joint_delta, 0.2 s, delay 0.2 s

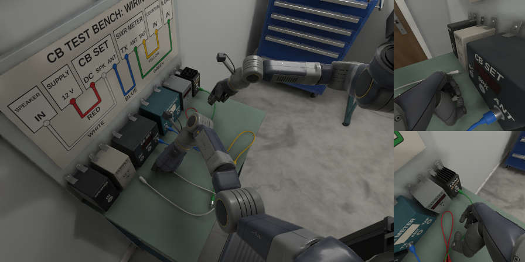R joints 77 56 -94 98 42 -61 112, 530 -299 950, 40 59 -70, 37 -81 -47, 12, tips 17 28 106, 17 66 108, 6 43 74, -10 40 66, -21 39 60. L joints -35 50 -19 29 -29 -88 146, 589 -14 858, 45 -3 -89, -6 -100 0, 0, tips 19 -34 106, 19 -55 107, 7 -44 69, -10 -42 61, -22 -40 55. Torso joints 669. Base. Camera 270 278 1602, 29 -53 -80, -88 -47 -1

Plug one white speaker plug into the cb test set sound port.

R500500500500500500500501t500501500i500500500m500500500r500500499l500500500 L500500500501500500500510t499505501i498490500m499500505r500501505l500500503 B500500500
